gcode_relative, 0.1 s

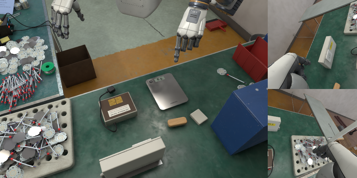R 467 -76 447, 0 0 -100, 100 0 0, 96, tips 15 -12 123, 21 106 124, 4 106 125, -13 107 122, -28 104 102. L 417 337 435, 0 0 -100, -100 0 0, 72, tips 15 12 123, 16 -105 124, 6 -44 75, -10 -40 66, -22 -39 61. Camera 953 409 903, -53 -26 -80, -41 91 -3

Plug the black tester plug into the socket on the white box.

T2 G91 G1 X2.8 Y-5.7 Z-7.9 A-0.8 B-0.7 C1.0 S61.3
T2 M100 (thumb) 0.0 -10.0 0.0
T2 M100 (index) -1.0 9.0 0.0
